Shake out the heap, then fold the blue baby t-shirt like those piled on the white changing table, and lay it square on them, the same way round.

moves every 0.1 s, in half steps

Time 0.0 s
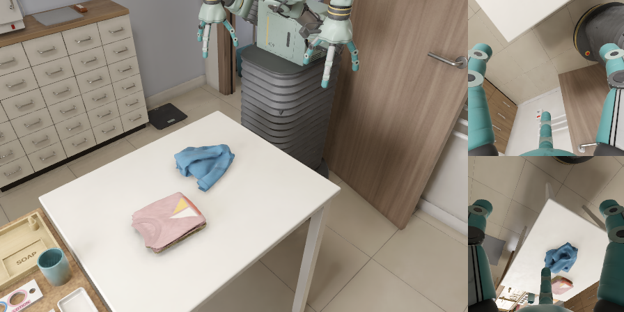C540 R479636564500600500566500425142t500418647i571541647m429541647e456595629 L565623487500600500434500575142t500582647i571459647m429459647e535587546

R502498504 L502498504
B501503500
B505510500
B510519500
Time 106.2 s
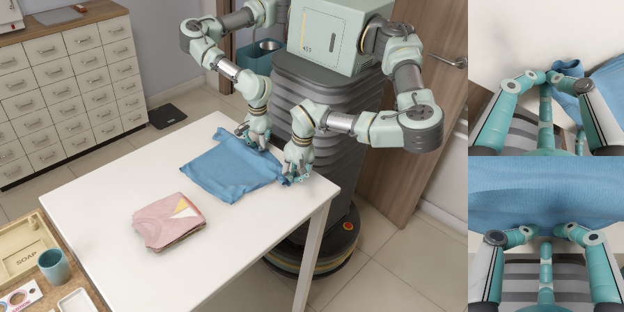C540 R519700498508599507480495598023t500481646i517510646m483510647e465617538 L543699456496600504411499454001t500508647i507495648m493495648e601621415

R529500516
R529500516
R529500516t500498501
R529500516
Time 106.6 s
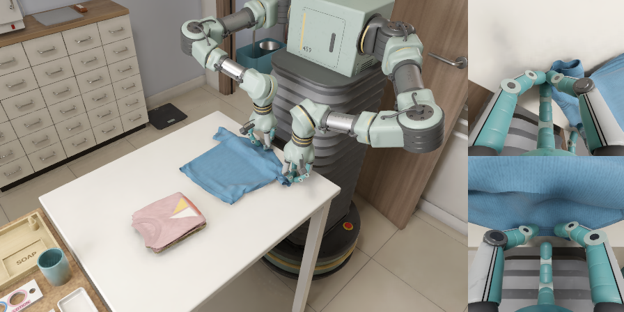C540 R523700499508599507480495598024t500481647i518511646m483510647e466618536 L543699456496600504411499454001t500508647i507495648m493495648e601621415

R527500515
R526500513t500498501i499499500
R522502512t500497501
R517502511
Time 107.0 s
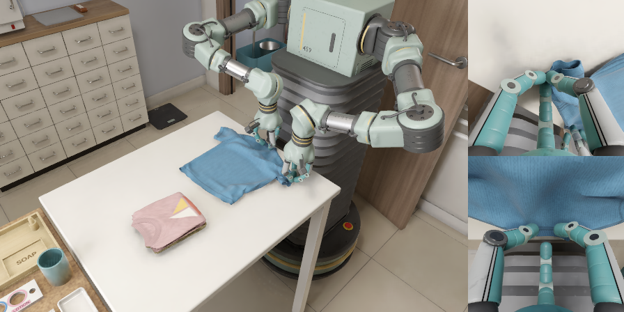C540 R527699501508599507480495598024t500481647i518510647m483510647e468619534 L543699456496600504411499454001t500508647i507495648m493495648e601621415

R516502509
R513502509
hold
hold
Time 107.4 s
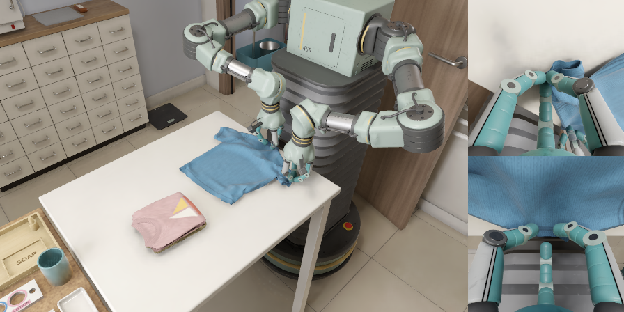C540 R529700502508599506480495598024t500480647i517510646m483510647e468620533 L543699456496600504411499454001t500508647i507495648m493495648e601621415

hold
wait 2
L504498501
L507498498
L513496495
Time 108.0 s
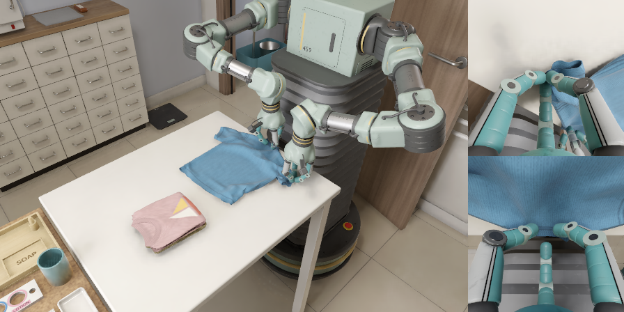C540 R529700502508599506480495598024t500480647i517510646m483510647e468620533 L544699455496600504411499454001t500508647i507495648m493495648e601621415

L517496494
L515496495
L513498495
L507498498
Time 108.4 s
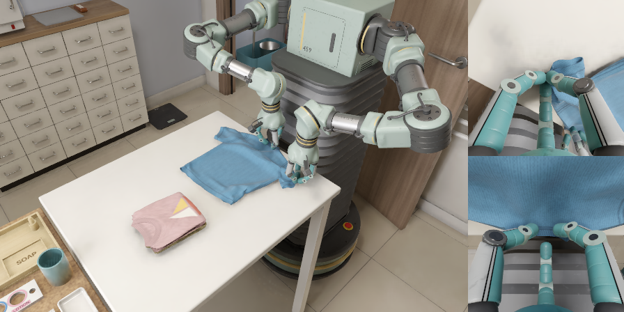C540 R530700502508599506480495598024t500480647i517510646m483510647e468620533 L546698454496600504411499454001t500508647i507495648m493495648e604620415

hold
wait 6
R502488504t500494501i503502500m497501500
R500474503
R497462503t500494500m498501500
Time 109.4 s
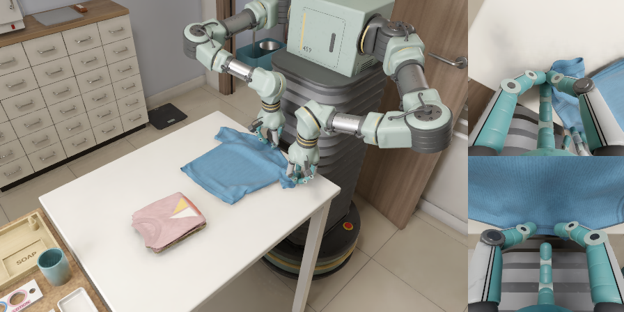C540 R530698502508599507480495598029t500476647i519511646m481511647e468619533 L546698454496600504411499454001t500508647i507495648m493495648e605620414

R496454502t500500499
R492454500t500502499
R489454500t500503500
R480456498499498501500
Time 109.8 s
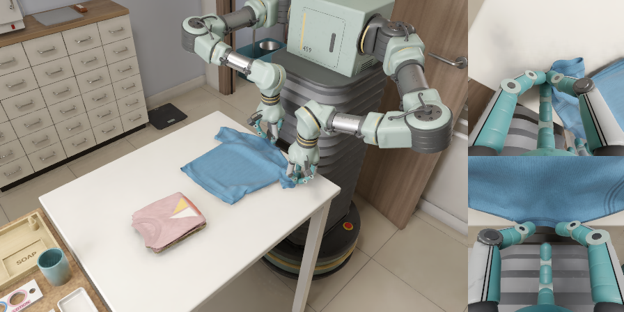C540 R529692502508599507480495598031t500476646i520512646m480511647e467614534 L546698454496600504411499454001t500508647i507495648m493495648e605620414

R472456495497498500500
R454454490494494500500
R440454485492492500500
R421454479489488500500
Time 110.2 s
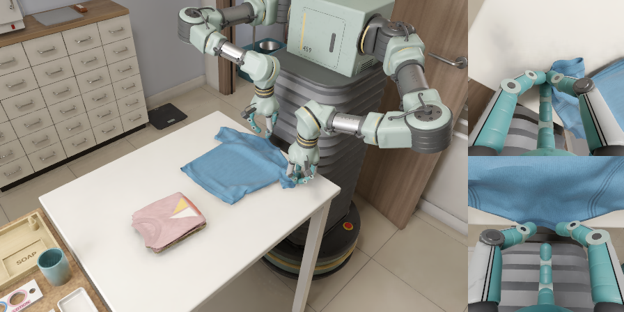C540 R522684500508600505478497597030t500477647i520512646m480511647e464607539 L546698454496600504411499454001t500508647i507495648m493495648e605620414

R410456470486486500500
R403462464483482501500
R401466457483482501500
R408476449482482502500
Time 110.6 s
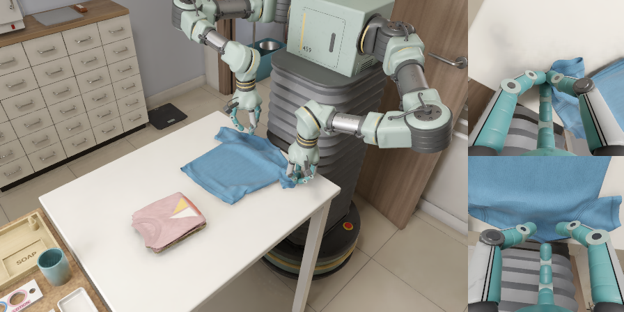C540 R507678494507600497469505595030t500477647i520512646m480511647e459601549 L546698454496600504411499454001t500508647i507495648m493495648e605620414

R416482443482482502500
R427490440483482503500
R436492437483482503500
R441494437486484503500
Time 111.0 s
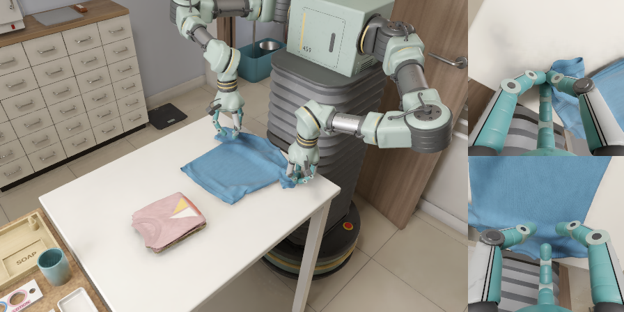C540 R493676484507599488459513590030t500477647i520512646m480511647e458601552 L546698454496600504411499454001t500508647i507495648m493495648e605620414

R447494437486484503500
R453494439486486503500
R458496442486486503500
R464496445487488505500
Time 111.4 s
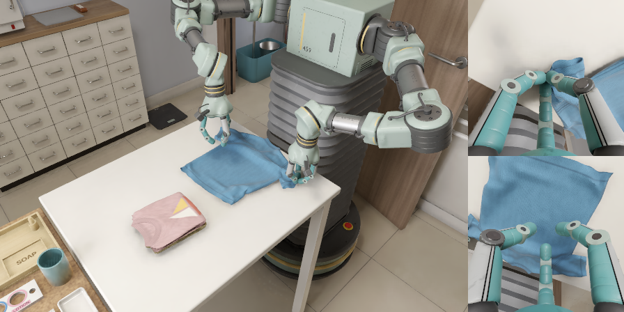C540 R485675475506598482452519586030t500477647i520512646m480511647e459602550 L546698454496600504411499454001t500508647i507495648m493495648e605620414

R469496449487490505500
R473496453489490503500
R479498458490492502500
R480498462492492503500
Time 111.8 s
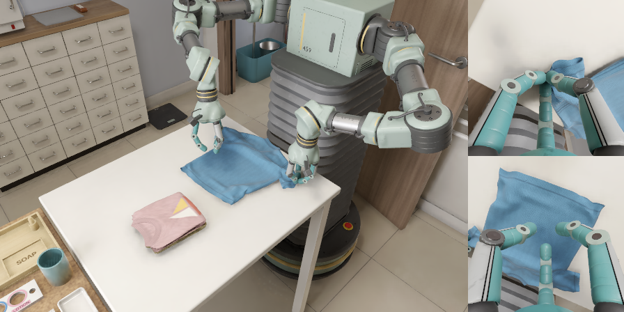C540 R479675465506597476446523581030t500477647i520512646m480511647e460603547 L546698454496600504411499454001t500508647i507495648m493495648e605620414

R485498467493494502500
R489496476
hold
R499496499499498501500
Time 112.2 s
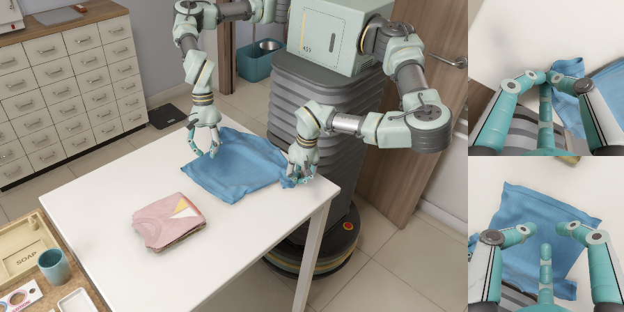C540 R477675460506596473443525578030t500477647i520512646m480511647e461605544 L546698454496600504411499454001t500508647i507495648m493495648e605620414

hold
hold
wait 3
R499498504
hold
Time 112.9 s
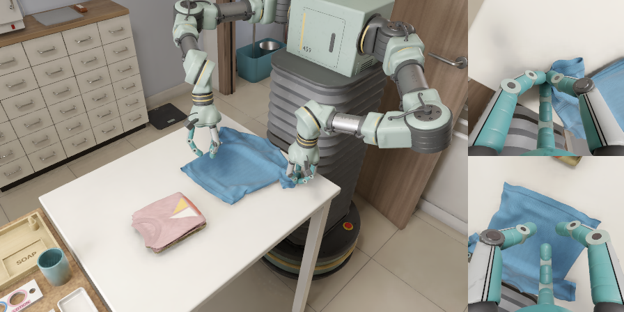C540 R477675460505596473443525578030t500477647i520512646m480511647e461604544 L546698454496600504411499454000t500508647i507495648m493495648e605620414

hold
R502498504
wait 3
R508498494
R515498487501498501500
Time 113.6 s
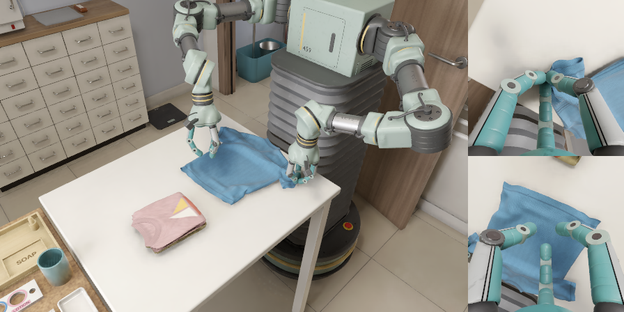C540 R477675460505596473443525578030t500477647i520512646m480511647e461605544 L546698454496600504411499454000t500508647i507495648m493495648e605620414

R523502478504498501500
R527504474506496503500
R533506468506496503500
R537510463507496504500
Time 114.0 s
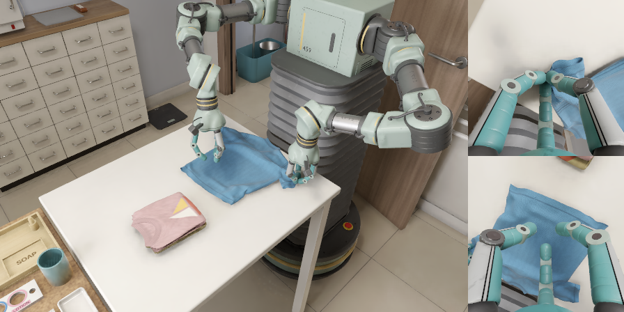C540 R480676456505597476441522578030t500477647i520512646m480511647e465605538 L546698454496600504411499454000t500508647i507495648m493495648e605620414

R538516459509496503500
R541522456510496504500
R541528456511494505500
R541532456513494507500
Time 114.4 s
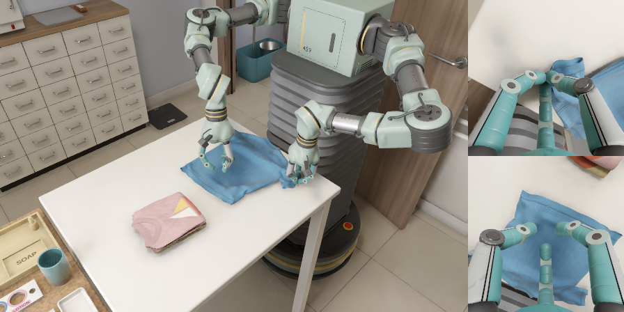C540 R487680448504598482439517577030t500477647i520512646m480511647e473606527 L546698454496600504411499454000t500508647i507495648m493495648e605620414

R540538458514494505500
R537540461514494505500
R533542465516494507500
R530544471516496507500
